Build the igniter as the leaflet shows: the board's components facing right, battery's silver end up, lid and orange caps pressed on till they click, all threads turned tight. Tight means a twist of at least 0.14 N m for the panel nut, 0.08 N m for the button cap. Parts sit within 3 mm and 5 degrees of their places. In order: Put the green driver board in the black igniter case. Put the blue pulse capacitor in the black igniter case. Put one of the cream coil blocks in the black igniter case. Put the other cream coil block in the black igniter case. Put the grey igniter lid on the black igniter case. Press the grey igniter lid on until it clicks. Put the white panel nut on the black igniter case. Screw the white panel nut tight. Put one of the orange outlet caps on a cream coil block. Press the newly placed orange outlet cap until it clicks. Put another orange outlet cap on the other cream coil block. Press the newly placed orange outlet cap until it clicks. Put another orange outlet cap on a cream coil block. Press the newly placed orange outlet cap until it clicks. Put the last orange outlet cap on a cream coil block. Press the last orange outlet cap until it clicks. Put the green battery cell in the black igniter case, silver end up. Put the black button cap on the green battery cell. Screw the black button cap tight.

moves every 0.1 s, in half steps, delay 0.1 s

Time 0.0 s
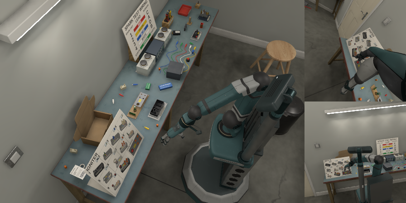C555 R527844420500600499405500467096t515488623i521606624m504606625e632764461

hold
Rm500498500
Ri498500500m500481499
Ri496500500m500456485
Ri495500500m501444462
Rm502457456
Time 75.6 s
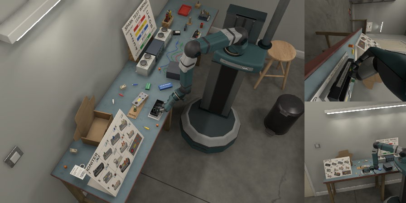C555 R508891503427566517468489406003t515533625i516558626m506544568e554767523

R515452505i499501500m500499503
R515452505i500500499m500499503
R508468503i500499499m500499503
Rt500501500m500500502
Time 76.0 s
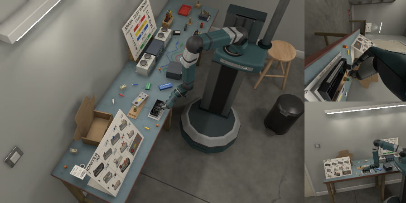C555 R512881504427566517469489406003t515533625i516560626m506543571e556758524

Rm500500502
Rm500501502
R503500501t500495500i499506500
R511500506t500487500i499513500
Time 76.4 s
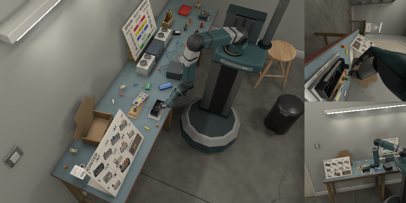C555 R512881504427566517469489406002t515534625i516559625m506543574e556758524

R522500511
R527500513i500508500
R524500512
R516500508
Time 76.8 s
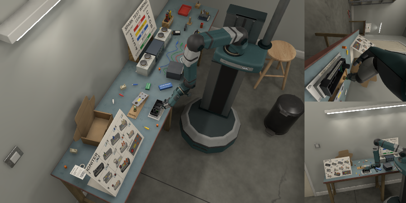C555 R516881506427566517469489406021t515522625i515572625m506544574e556758523

hold
hold
hold
B503500500
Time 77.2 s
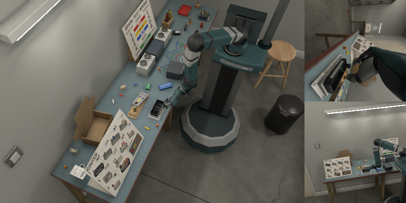C555 R517881507427566517469489406022t515521625i515572625m506544574e556758523

B512500500
B526500500
R499504496502500499500 B539500501
B550500501
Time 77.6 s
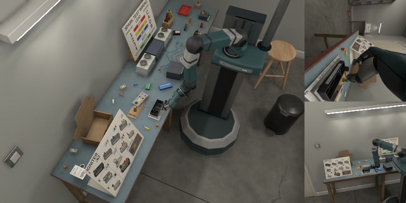C555 R513881498427566517469489406022t515521625i515572625m506544574e552758514

R497500499 B558500501
B562500501
B563500501
B561500501
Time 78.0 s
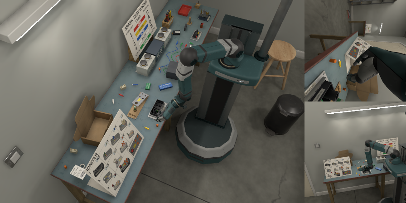C555 R503881474427566517469490405022t515521625i515572625m506544574e542758491

B555500501
B546500501
B535500500
B522500500
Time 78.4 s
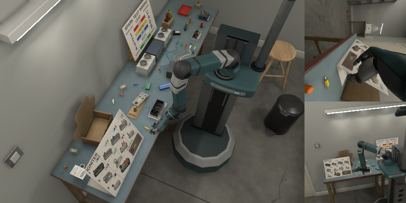C555 R495881456427566517469490405022t515521625i515572625m506544574e534758472

B509500499
B502500494
B499500484
B499500472
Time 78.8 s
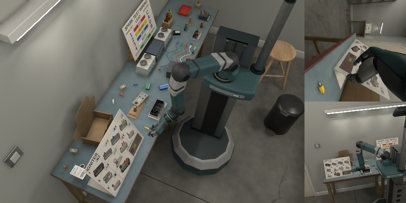C555 R493881456427566518467490406022t515521625i515572625m506544574e532758472

B500500461
B500500451
R499500503 B500500443
B500500435
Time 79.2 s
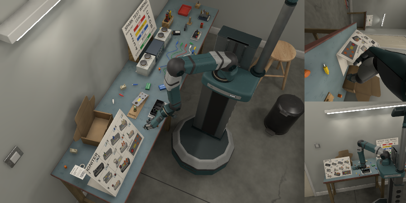C555 R484881473431566528455490411022t515521625i515572625m506544574e525758483

B500500429
B500500425
B500500422
B500500420
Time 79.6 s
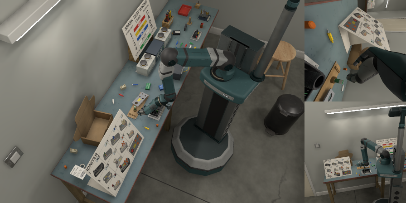C555 R476881502438566542436490423022t515521625i515572625m506544574e518758503

B500500419
B500500420
B500500423
B500500427
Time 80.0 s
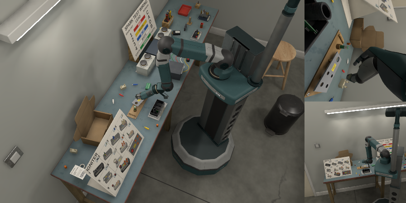C555 R474881534450566556420490441022t515521625i515572625m506544574e516758525

B500500434
B500500441
B500500449
R500500500 B500500458
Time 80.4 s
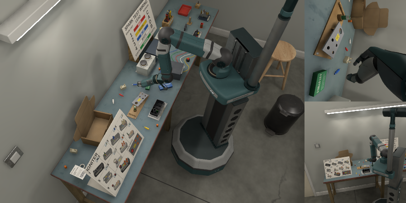C555 R478881558461566564411490456022t515521625i515572625m506544574e517758542

B500500469
R501500498 B500500480
B500500491
R501500498
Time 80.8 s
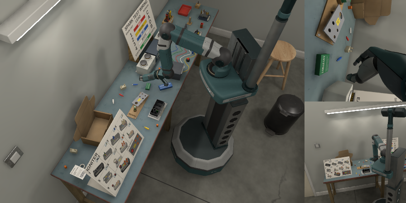C555 R481881567465566566408490462022t515521625i515572625m506544574e519758548

hold
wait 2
R516494514493508502500
R535490529487518502500
R552484545478528503500
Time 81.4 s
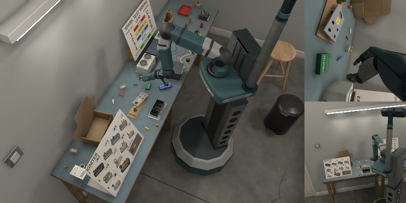C555 R483880568467568565407488466022t515521625i515572625m506544574e520756550

R561480555473534505500
R573478565470542507500
R580476574470546509500
R585478578469550510500
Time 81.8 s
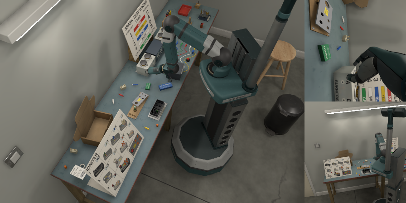C555 R497877580481580557402480495022t515521625i515572625m506544574e528749561

R587482579468552512500
R588486577470554513500
R590488577471554516500
R591492580473556516500
